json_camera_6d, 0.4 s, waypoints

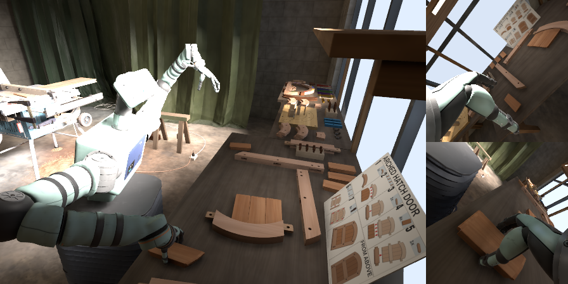R -127 335 753, -1 90 43, 35 -40 85, 58, tips 13 2 105, 18 73 106, 3 72 105. L -27 -268 1249, -2 90 43, -93 -17 33, 81, tips 13 10 103, 18 -89 104, 3 -90 105. Base. Camera 641, 1 -90 -43
{"right": {"position": [-0.127, 0.335, 0.753], "rotation": [-0.938, -0.160, 0.307, 0.346, -0.398, 0.849], "gripper": 0.058, "thumb": [0.013, 0.002, 0.105], "index": [0.018, 0.073, 0.106], "middle": [0.003, 0.072, 0.105]}, "left": {"position": [-0.027, -0.268, 1.249], "rotation": [-0.372, 0.394, -0.840, -0.928, -0.173, 0.330], "gripper": 0.081, "thumb": [0.013, 0.010, 0.103], "index": [0.018, -0.089, 0.104], "middle": [0.003, -0.090, 0.105]}, "base": [0.000, 0.000, 0.000]}

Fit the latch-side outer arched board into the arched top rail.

{"right": {"position": [-0.126, 0.335, 0.753], "rotation": [-0.938, -0.161, 0.307, 0.346, -0.398, 0.849], "gripper": 0.041, "thumb": [0.013, 0.017, 0.104], "index": [0.018, 0.063, 0.105], "middle": [0.003, 0.066, 0.104]}, "left": {"position": [-0.027, -0.268, 1.249], "rotation": [-0.372, 0.393, -0.841, -0.928, -0.174, 0.329], "gripper": 0.081, "thumb": [0.013, 0.010, 0.103], "index": [0.018, -0.089, 0.104], "middle": [0.003, -0.090, 0.105]}, "base": [0.000, 0.000, 0.000]}
